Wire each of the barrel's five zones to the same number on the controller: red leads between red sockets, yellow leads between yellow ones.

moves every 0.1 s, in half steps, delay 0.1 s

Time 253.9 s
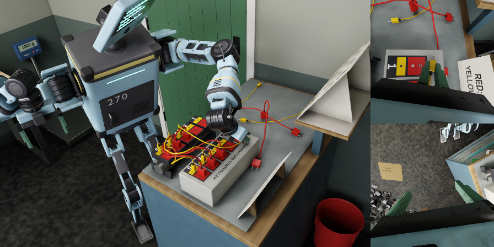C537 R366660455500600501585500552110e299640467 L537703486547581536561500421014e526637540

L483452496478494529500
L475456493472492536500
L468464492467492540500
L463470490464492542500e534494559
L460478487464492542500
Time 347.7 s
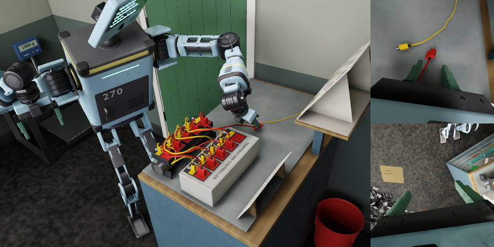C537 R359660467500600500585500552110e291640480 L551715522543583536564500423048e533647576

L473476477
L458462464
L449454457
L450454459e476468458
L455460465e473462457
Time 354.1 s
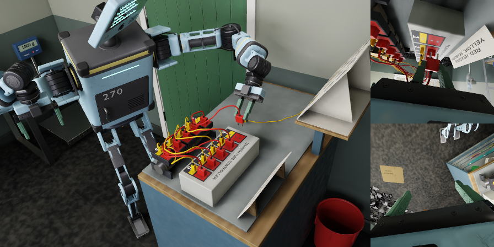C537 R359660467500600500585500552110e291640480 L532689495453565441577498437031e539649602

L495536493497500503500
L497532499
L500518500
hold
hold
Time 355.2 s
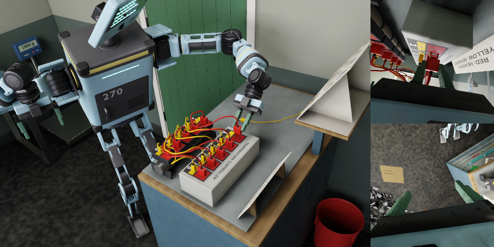C537 R359660467500600500585500552110e291640480 L531699493452565442577501437031e539653599

L500514500502500499500
L500504500
hold
hold
L500514500
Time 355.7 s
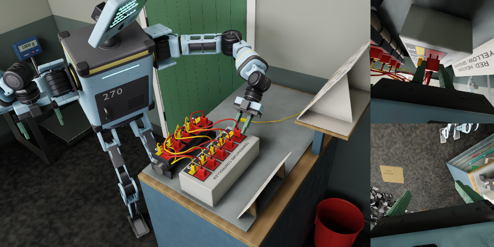C537 R359660467500600500585500552110e291640480 L530701493452566442577501437031e538653599

L498524501e500502496
L497528499502500499500
L496528495
L495532493504500498500
L493534494
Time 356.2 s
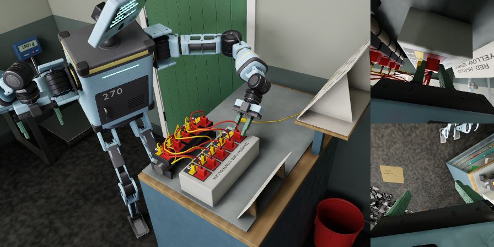C537 R358660468500600500585500553110e291640480 L530704493452566442577501437031e538654598

L493530494
hold
hold
L497516497
L499502503502500499500
L501500502500500500500
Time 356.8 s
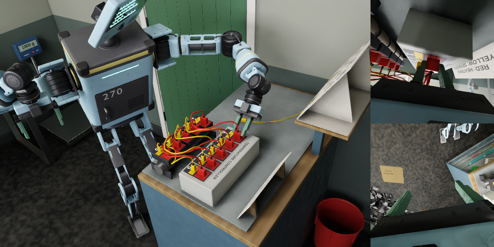C537 R358660467499600501585500552110e291640480 L531705493452566442577501437031e539654598

hold
hold
hold
hold
L501498502500500500511
hold
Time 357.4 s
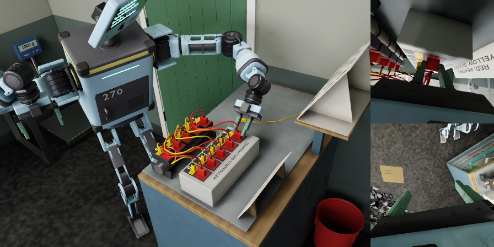C537 R359660467500600500585500552110e291640480 L531704493452566442577501436033e538654598

hold
hold
L505494507
L514480518
L522464525506494498500
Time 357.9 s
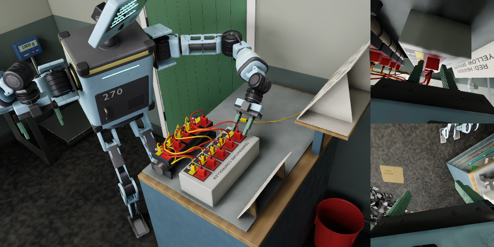C537 R359660467500600500585500552110e291640480 L532702495452566442577501437042e539654601

L525454528512486493500
L521446528520474487500e498448531
L519436524529462481500
L516434522537454480500
L517440523545446483500
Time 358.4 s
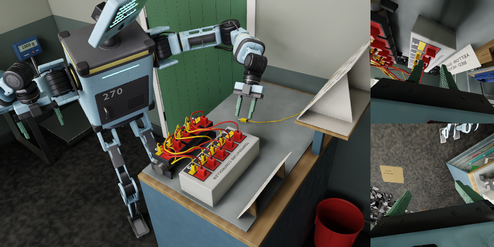C537 R359659467500600500585500552110e291640480 L537688502474581447590501457042e538643607

L516452526545448487488
L511474526538456492500
L508494525531466496500e490466476
L505504522521476498500
L502512521517480499500
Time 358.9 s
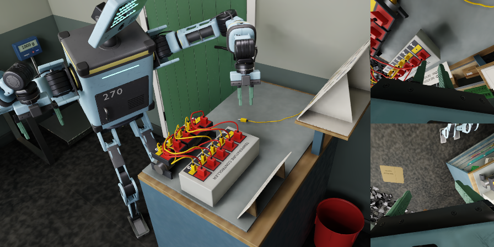C537 R359660467499600501585500552110e291640480 L541680509499597474600500498030e535629600

L502520525522478501500
L502528536528470503500
L503536547535460507500
L507544556541452510500
L506546560546448515500e497506468
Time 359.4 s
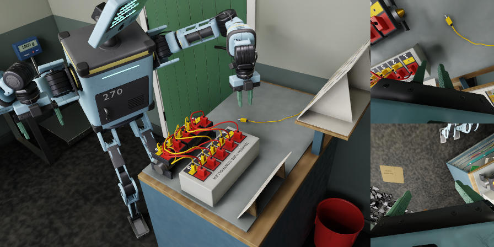C537 R358660467500600500585500552110e291640480 L542688520498600503595501531030e535629595

L505548563546446522500e498510470
L505548563543444525500
L507550562539444529500
L506550565537446534500
L507548562531448537500
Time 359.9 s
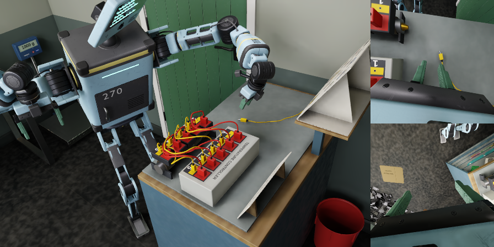C537 R359660467500600501585500552110e291640480 L543701536467589531569501572030e535634590

L505550557526452535500
L504550546519460529500
L503550532511472521500
L501546517506486513500
L501540506
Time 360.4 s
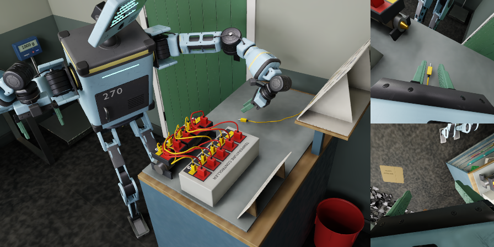C537 R359660467500600500585500552110e291640480 L544715549433569528538500593030e537650591

L500526500500500500500
hold
L500502500
hold
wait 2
L499516498498500496500
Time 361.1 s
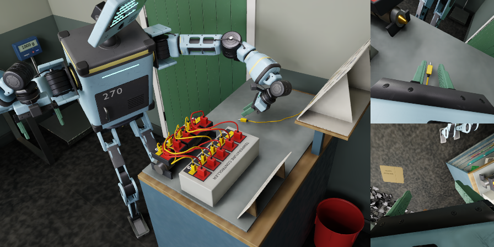C537 R359660467500600500585500552110e291640480 L544719549433569528538500593030e537652590

L499532498498502494500
L500538500498502496500
L501536497
L500530500499500498500
L500522500
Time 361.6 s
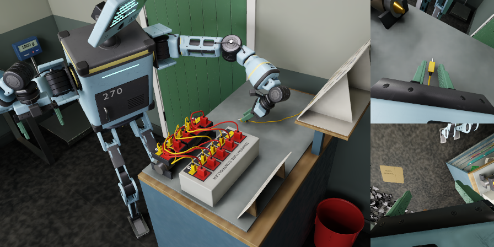C537 R359660467500600500585500552110e291640480 L544727549435571528539500592030e537655589

hold
hold
L500500500
L500502500500500500470
hold
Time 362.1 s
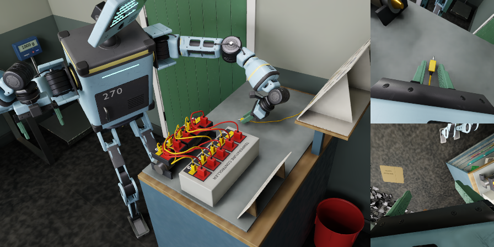C537 R359660467500600500585500552110e291640480 L544729549435571527539500592024e537657588

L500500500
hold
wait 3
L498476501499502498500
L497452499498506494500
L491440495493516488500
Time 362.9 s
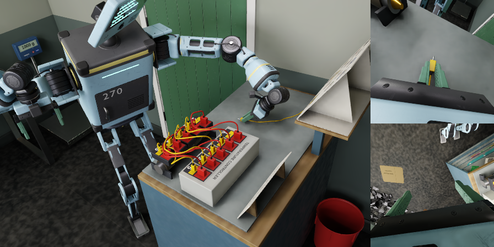C537 R359660467499600501585500552110e291640480 L544727549436571528539500592014e537656589

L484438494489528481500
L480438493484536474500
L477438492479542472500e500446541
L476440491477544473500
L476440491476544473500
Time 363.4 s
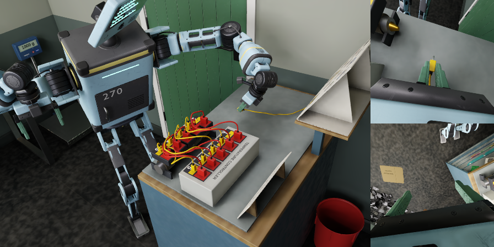C537 R359660467499600501585500552110e291640480 L540711547460586532563500577015e538642600

L474442490473544477500
L469450489470544480500
L466456486467544484500
L461462486467544484500
L458468483466546486500e495498544
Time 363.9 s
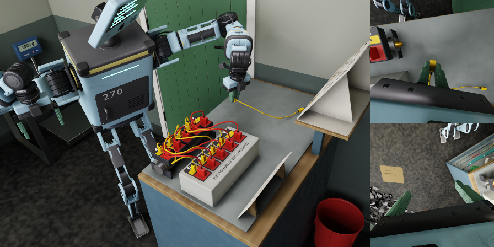C537 R359660467500600500585500552110e291640480 L531695544494599512591500540014e537636615

L454472483464546492500e494502546
L450480480463544496500
L447486479462544499500
L445490478463544501500
L441494480462544503500
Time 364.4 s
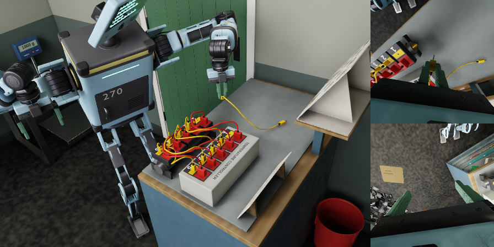C537 R359660467500600501585500552110e291640480 L517689538499598478600500498014e535640626

L440498478462544508500
L440500476463544509500
L438502477464544513500
L440502478468544516500
L447506479472538516500
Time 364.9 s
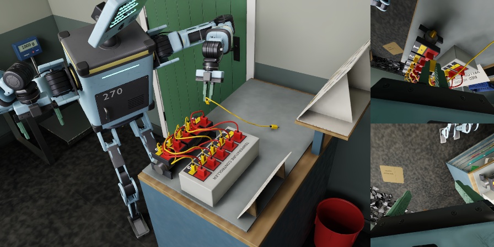C537 R359660467500600500585500552110e291640480 L500688532476584451590500457014e534647634

L455514482476532515500
L467526488483524512500
L480534493491514508500
L492538497495506504500
L498534501
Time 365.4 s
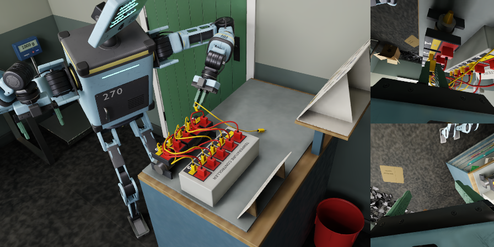C537 R359660467500600500585500552110e291640480 L491695528455571445578501437014e534649633

L501520502
hold
hold
hold
hold
L500500500493500505500
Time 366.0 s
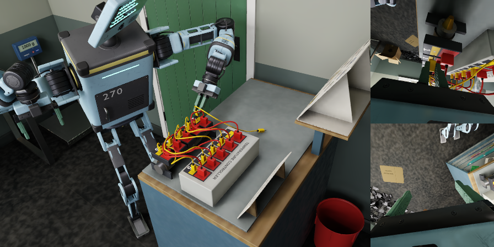C537 R359660467500600500585500552110e291640480 L491698528455571445578500437014e534650633

L499500498487502510500
L497500499482502514500
L500500500480500515500
L502500499484500513500
L502500499491500508500
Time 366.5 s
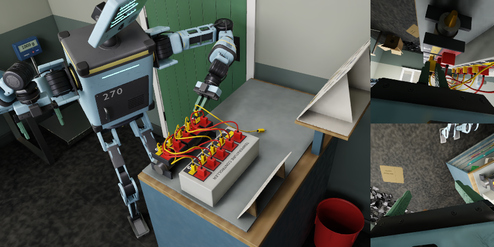C537 R359660467500600500585500552110e291640480 L491698528447556436577500436014e532653638

L500500500495500504500
hold
hold
hold
hold
L498512501
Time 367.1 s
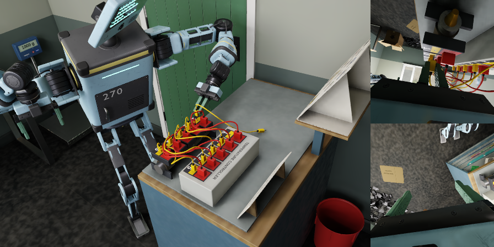C537 R359660467500600500585500552110e291640480 L491698528446554435577500436014e532653639

L498522501502500499500
L500524500
L500520500
L500512500
hold
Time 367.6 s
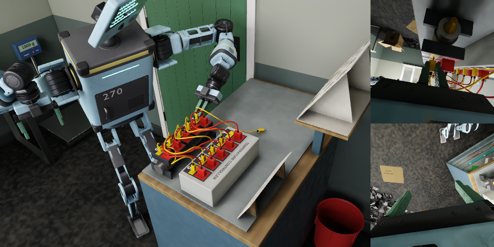C537 R359660467500600500585500552110e291640480 L491703528447554435577500436014e532654637

hold
L498510501
L497516499
L497520497502500499500
L496526495504500498500
L493530494e509494476
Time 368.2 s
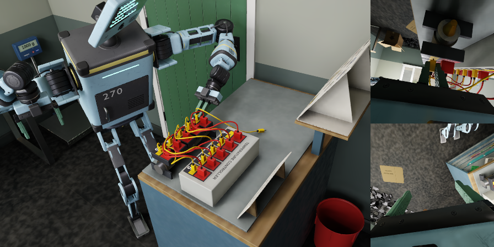C537 R359659468500600500585500553110e291640480 L491704528447554435577499437014e533654637

L492528492e508494479
L492530492
hold
hold
L497514497
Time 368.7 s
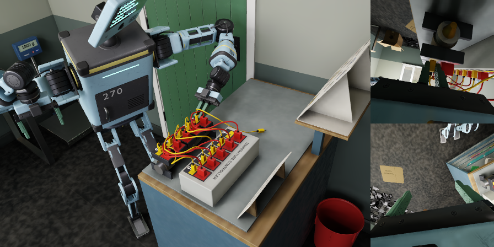C537 R358660468500600500585500552110e291640480 L491705528447553434577499437014e533653636

L498502501504502498500
L498498501
hold
hold
hold
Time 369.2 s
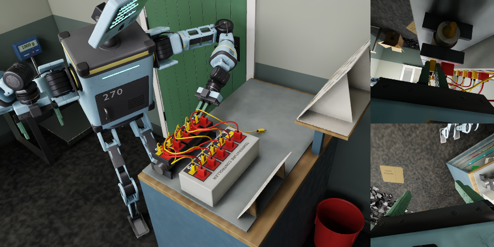C537 R359659467500600500585500552110e291640480 L491705528447554435577500436014e533653637

hold
L500498500500500500510
L500498500500500500507
hold
hold
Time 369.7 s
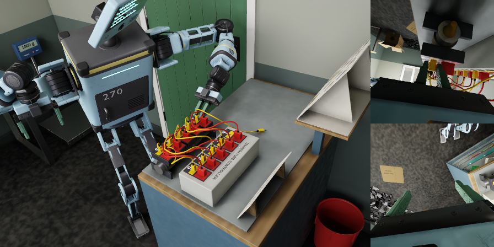C537 R358659467500600500585500552110e291640480 L491704528447554435577500436021e533653637

L508494508
L518482523
L525466533504502498500
L528452534509504492500
L525438528517508484500
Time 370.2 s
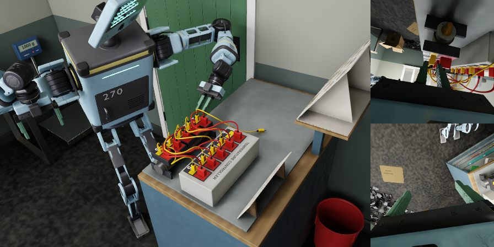C537 R359659468500600500585500552110e291640480 L496697534447558438576500435021e529654644

L521422524527514476500
L523424518533516471509
L531440511532516469500
L532462504528514473500
L532488497519510479500
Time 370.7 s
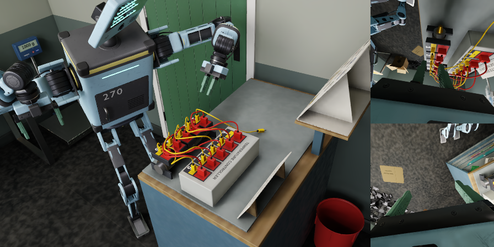C537 R359660467500600500585500552110e291640480 L503680539459583463567500426030e533647635

L532506493514508483500
L532516493513508486500
L542524491515508480500e505478461
L559532486519512474500e509472450
L575540481523514466500
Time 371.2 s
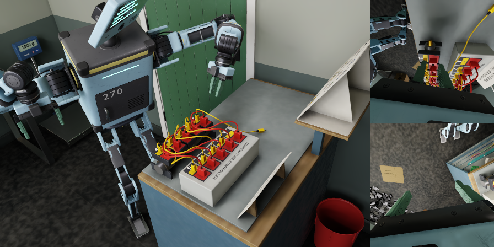C537 R359659467500600500585500552110e291640480 L515685536473594480560500420030e536641624

L583548480527516460500
L588550477528518458500
L590550477525518457500
L593550478524518455500
L593550478523518453500e497490432
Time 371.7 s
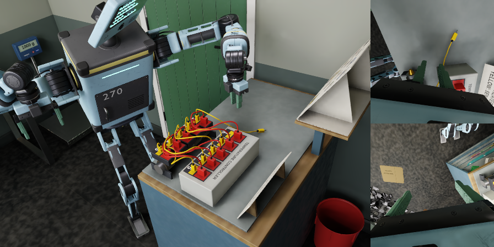C537 R359660467499600500585500552110e291640480 L539698530510599506546501411030e537637604

L588550477520518455500
L583550480516516456500
L567552484513514464500
L545552489509510475500
L525548493503506486500
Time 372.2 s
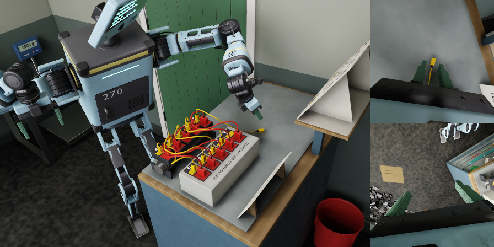C537 R359660467500600500585500552110e291640480 L559712526545588517533501406030e536640590

L509540496
L500530500
hold
L500502500500500500500
hold
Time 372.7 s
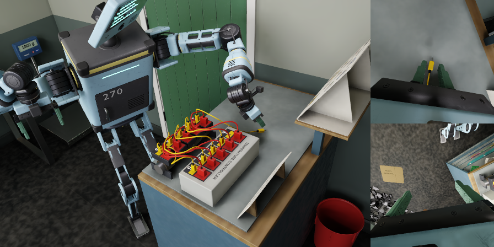C537 R359660467500600500585500552110e291640480 L560718525547587516532500405030e536642588

hold
hold
L500516500501502497500e498500490
L500532500502504495500
L500538500e501524491
L502536499501502497500e503532501
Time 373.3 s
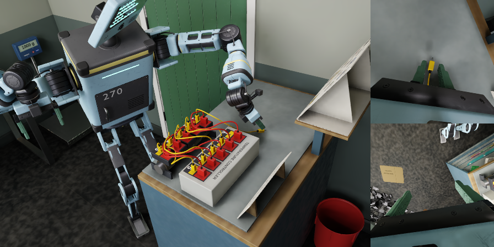C537 R358660467500600500585500552110e291640480 L560724525549585516531500405030e536645586

L503528501
L500522500
hold
hold
L500500500500500500470
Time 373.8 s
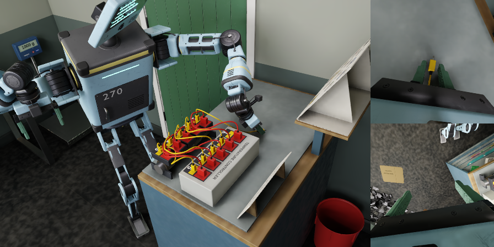C537 R359660467500600500585500552110e291640480 L560729525550585516530500405030e536648586

hold
hold
hold
hold
hold
L498476501499500503500
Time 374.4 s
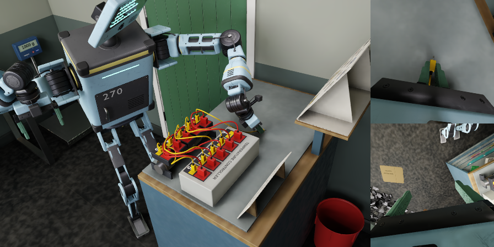C537 R359660467500600500585500552110e291640480 L561729525550585516530500405014e536648586

L497450499497498508500
L493434494493492518500
L488428492490486528500
L485420489486482539500
L481414486482480545500
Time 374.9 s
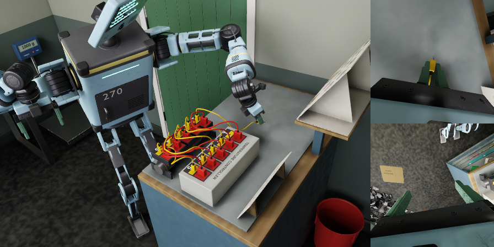C537 R359660467500600500585500552110e291640480 L558711524530595513539500408014e537643592

L475416482478478546500e500478520
L469424478476478545500e500482515
L460438472473478544500e501492517
L451452467471476545500
L441464460469476544500
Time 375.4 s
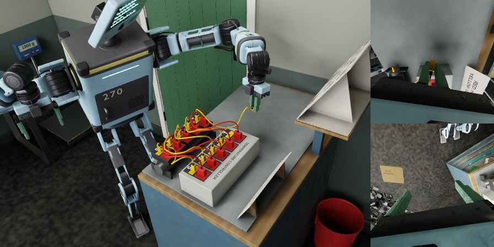C537 R358660467500600500585500552110e291640480 L548691517487599490558500418014e537639597

L435480454468478542500
L429490450466480538500
L426500449466480537500e504524529
L432506453468480531500
L444514461472484527500
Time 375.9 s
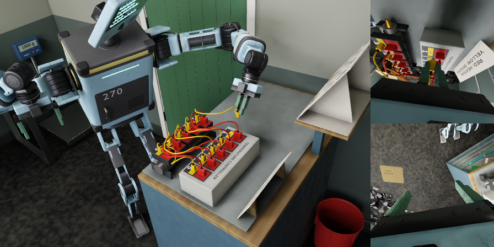C537 R359660467500600500585500552110e291640480 L529689503460580456573500432014e538646603

L460528473480490519500
L476538484487494510500
L488540492
L497536497
L500522500500500500500
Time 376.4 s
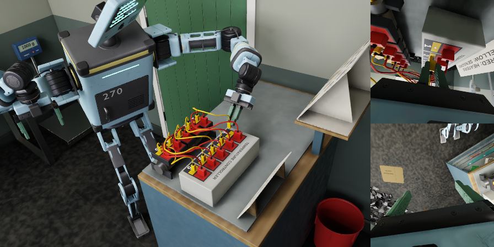C537 R359660467500600500585500552110e291640480 L523697499455571446577500436014e539652605

hold
hold
hold
hold
hold
L500512500
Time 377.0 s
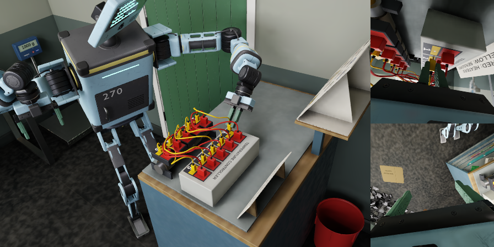C537 R359660467500600500585500552110e291640480 L523698499455571446577500436014e539652605

L501522502
L501526502502498499500
L501520502
L500512500
hold
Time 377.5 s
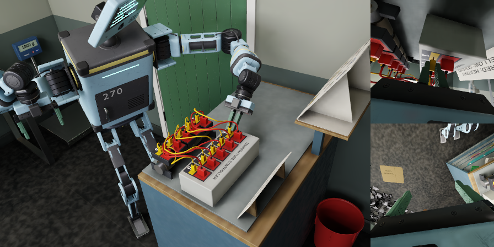C537 R359660467500600500585500552110e291640480 L524703499456571445578500437014e539654605

L498506501
hold
hold
L498510501e500494496
L497516499502502499500
L497520497
